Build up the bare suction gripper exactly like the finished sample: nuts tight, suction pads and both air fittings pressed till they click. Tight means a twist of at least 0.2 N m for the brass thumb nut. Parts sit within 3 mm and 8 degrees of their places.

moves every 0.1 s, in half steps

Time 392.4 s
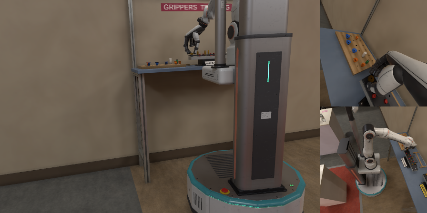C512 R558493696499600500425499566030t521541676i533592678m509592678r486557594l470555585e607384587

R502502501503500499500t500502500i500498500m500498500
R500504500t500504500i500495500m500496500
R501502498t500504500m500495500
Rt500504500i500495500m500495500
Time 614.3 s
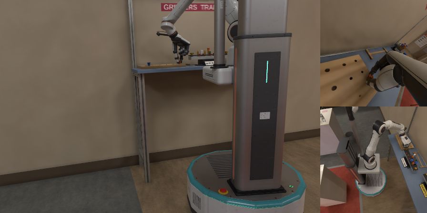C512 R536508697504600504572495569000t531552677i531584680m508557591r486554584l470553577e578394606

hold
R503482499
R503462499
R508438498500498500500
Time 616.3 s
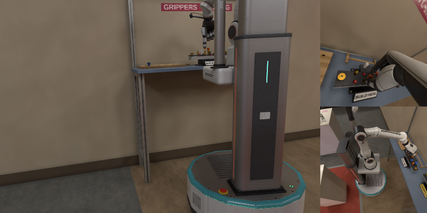C512 R585483697501600505527495596000t531551677i531585681m508557591r486554584l470553577e612384569

hold
R499504497501500494500
R497508496501500489500
R499506497500500491500
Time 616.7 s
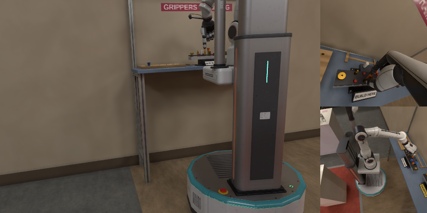C512 R585484697506600505527493596000t531551677i531585681m508557591r486554584l470553577e612384570

R501500498
hold
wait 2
R501500498
R500502500
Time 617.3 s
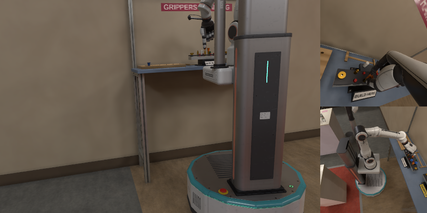C512 R585484696507600505527493596000t531551677i531585681m508557591r486554584l470553577e612384570

R500504500
hold
R503502499
R503502499
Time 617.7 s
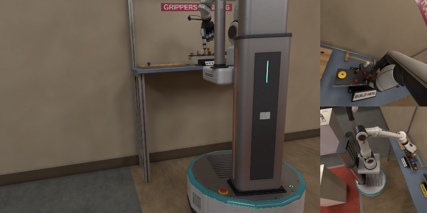C512 R585485697507600505527493596000t531551677i531585681m508557591r486554584l470553577e611384571

R501504498
hold
R501504498
hold
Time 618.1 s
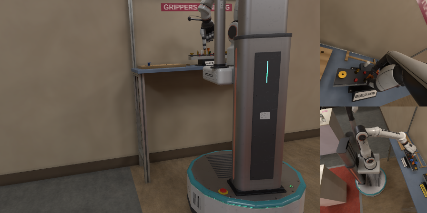C512 R585486697507600505527493596000t531551677i531585681m508557591r486554584l470553577e611384571

R503504499
R503506499
R501506498
R500504500
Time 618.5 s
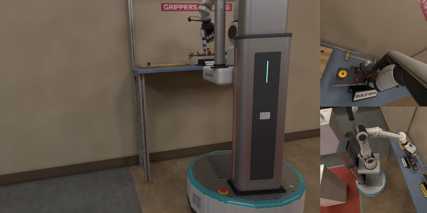C512 R585487697507600505527493596000t531551677i531585681m508557591r486554584l470553577e611384571

R501504498
R501498498
hold
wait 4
Rt503491500i500506501
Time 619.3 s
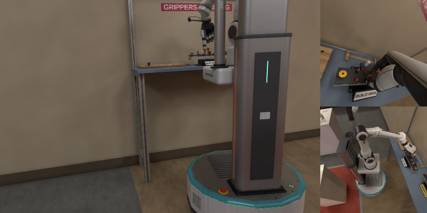C512 R585487697507600505527493596000t531551677i531585681m508557591r486554584l470553577e611384572

Rt506484499i500507500
Rt510485498i500508500
Rt502483499i500508500
Rt496494500i500506499
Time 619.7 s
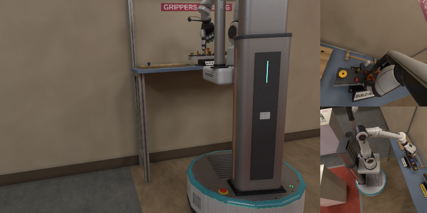C512 R584487697507600505527493596019t540535676i531594681m508557591r486554584l470553577e611384571

Rt492499501i499505499
Rt494503501
Rt497503501i499500499
Ri500499498
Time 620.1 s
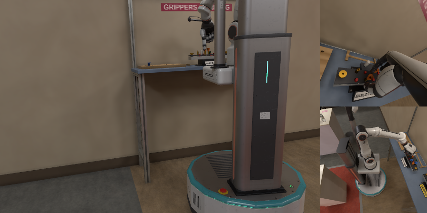C512 R584487697507600505527493596022t531534677i530598679m508557591r486554584l470553577e611384571

hold
hold
hold
R503482499
R496464498
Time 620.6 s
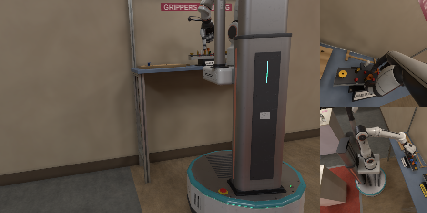C512 R585486697507600505527493596021t531535677i530597678m508557591r486554584l470553577e611384571

R471458496500498500500
R440464493499496502500
R414480491499496502500
R402500489499496502500
